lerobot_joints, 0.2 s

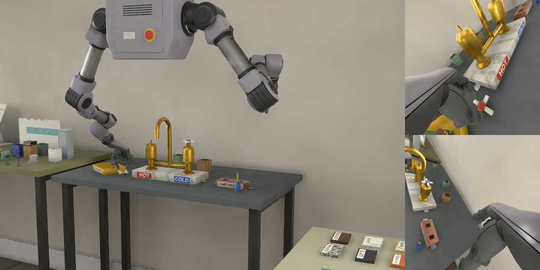R joints -8 38 133 45 -79 -4, 409 -305 358, 0 0 -100, 85 53 0, 96, tips 15 -12 123, 26 105 124, 5 106 125, -16 106 122, -40 102 103. L joints -5 28 73 66 -44 -62, 386 411 53, 4 -3 -100, -84 54 -5, 18, tips 15 -23 125, 22 -69 126, 5 -43 74, -11 -40 66, -27 -38 59. Torso joints 713. Base. Camera -1669 -1038 561, 89 44 -14, 44 -90 0
{"right_j1.pos": -7.7, "right_j2.pos": 37.8, "right_j3.pos": 132.9, "right_j4.pos": 45.2, "right_j5.pos": -78.7, "right_j6.pos": -4.3, "right_grip.pos": 100, "right_thumb_x.pos": 15.0, "right_thumb_y.pos": -12.1, "right_thumb_z.pos": 123.1, "right_index_x.pos": 25.9, "right_index_y.pos": 105.4, "right_index_z.pos": 124.4, "right_middle_x.pos": 5.0, "right_middle_y.pos": 106.3, "right_middle_z.pos": 125.3, "right_ring_x.pos": -16.1, "right_ring_y.pos": 106.2, "right_ring_z.pos": 121.7, "right_little_x.pos": -39.7, "right_little_y.pos": 102.0, "right_little_z.pos": 103.2, "left_j1.pos": -5.2, "left_j2.pos": 27.6, "left_j3.pos": 73.1, "left_j4.pos": 66.4, "left_j5.pos": -44.1, "left_j6.pos": -62.0, "left_grip.pos": 19, "left_thumb_x.pos": 15.0, "left_thumb_y.pos": -23.1, "left_thumb_z.pos": 124.7, "left_index_x.pos": 22.4, "left_index_y.pos": -69.2, "left_index_z.pos": 125.9, "left_middle_x.pos": 5.0, "left_middle_y.pos": -43.4, "left_middle_z.pos": 74.4, "left_ring_x.pos": -11.3, "left_ring_y.pos": -39.6, "left_ring_z.pos": 65.6, "left_little_x.pos": -27.1, "left_little_y.pos": -37.6, "left_little_z.pos": 59.2, "t1.pos": 712.6, "forward.pos": 0.0, "left.pos": 0.0, "turn_left.pos": 0.0}

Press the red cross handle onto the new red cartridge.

{"right_j1.pos": -7.7, "right_j2.pos": 37.8, "right_j3.pos": 132.9, "right_j4.pos": 45.2, "right_j5.pos": -78.7, "right_j6.pos": -4.3, "right_grip.pos": 100, "right_thumb_x.pos": 15.0, "right_thumb_y.pos": -12.0, "right_thumb_z.pos": 123.1, "right_index_x.pos": 25.9, "right_index_y.pos": 105.4, "right_index_z.pos": 124.4, "right_middle_x.pos": 5.0, "right_middle_y.pos": 106.3, "right_middle_z.pos": 125.3, "right_ring_x.pos": -16.1, "right_ring_y.pos": 106.2, "right_ring_z.pos": 121.8, "right_little_x.pos": -39.7, "right_little_y.pos": 102.0, "right_little_z.pos": 103.2, "left_j1.pos": -5.2, "left_j2.pos": 27.6, "left_j3.pos": 73.2, "left_j4.pos": 66.2, "left_j5.pos": -44.1, "left_j6.pos": -61.8, "left_grip.pos": 18, "left_thumb_x.pos": 15.0, "left_thumb_y.pos": -22.8, "left_thumb_z.pos": 124.8, "left_index_x.pos": 22.6, "left_index_y.pos": -69.4, "left_index_z.pos": 126.0, "left_middle_x.pos": 5.0, "left_middle_y.pos": -43.6, "left_middle_z.pos": 74.8, "left_ring_x.pos": -11.5, "left_ring_y.pos": -39.7, "left_ring_z.pos": 65.2, "left_little_x.pos": -27.3, "left_little_y.pos": -37.5, "left_little_z.pos": 58.8, "t1.pos": 712.6, "forward.pos": 0.1, "left.pos": 0.1, "turn_left.pos": 0.0}
